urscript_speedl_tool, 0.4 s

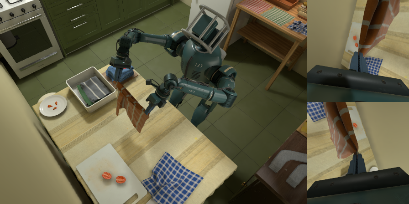R -198 958 833, -27 80 -54, -74 -53 -42, 3. L -23 958 617, -51 82 -25, 59 55 60, 3. Base. Camera 2180, 1 82 58, 100 -1 0

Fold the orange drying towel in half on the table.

speedl(in_tool([0.000, 0.000, 0.000, 0.00, 0.00, 0.00]), a=5) # right
rq_move(248) # right
speedl(in_tool([0.000, 0.000, 0.000, 0.00, 0.00, 0.00]), a=5) # left
rq_move(247) # left
set_base([0.000, 0.000, 0.000])
